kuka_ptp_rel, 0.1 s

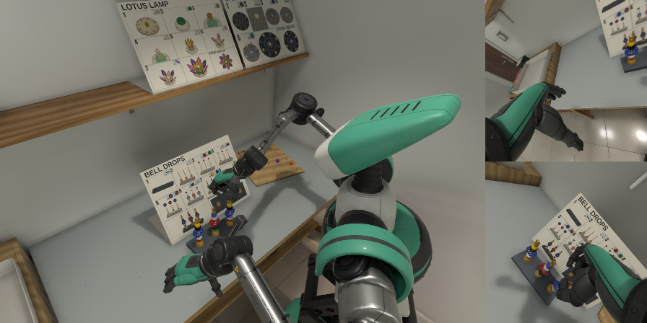R joints 124 37 -105 120 69 -80 93, 483 -58 198, 2 1 -100, 99 -13 2, 14, tips 17 27 106, 18 67 108, 6 44 74, -10 40 66, -21 39 59. L joints 52 98 -27 136 81 -71 45, 415 299 231, -1 0 -100, -100 0 1, 96, tips 15 12 123, 21 -106 124, 4 -106 125, -13 -107 122, -28 -104 102. Torso joints 222. Base. Camera 180 654 883, 26 -78 -56, -95 -31 0

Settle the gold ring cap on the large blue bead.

R: PTP_REL {A1 1.15, A2 1.09, A3 1.17, A4 2.32, A5 1.86, A6 -2.64, A7 2.06}
R: GRIP(13.7)
L: PTP_REL {A1 -0.03, A2 -0.10, A3 0.02, A4 -0.08, A5 -0.04, A6 -0.05, A7 -0.04}
